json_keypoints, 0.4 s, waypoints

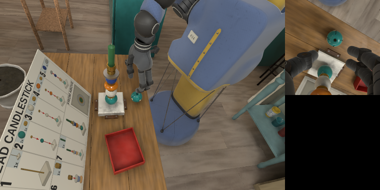R 557 35 142, 0 0 -100, 0 100 0, 60, tips 0 -42 177, 15 40 178, -15 41 178. Camera 862 399 663, -44 -44 -79, -82 54 16
{"arm": {"points": [557.7, 35.0, 261.6, 557.6, -5.0, 141.7, 557.4, 74.6, 141.5], "thumb": [0.0, -41.8, 176.5], "index": [15.2, 40.2, 178.3], "middle": [-15.2, 40.6, 178.3]}}

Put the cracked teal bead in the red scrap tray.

{"arm": {"points": [539.6, 39.0, 195.3, 539.6, -0.3, 75.2, 539.3, 79.1, 75.5], "thumb": [0.0, -41.7, 176.5], "index": [15.2, 40.3, 178.3], "middle": [-15.2, 40.2, 178.2]}}
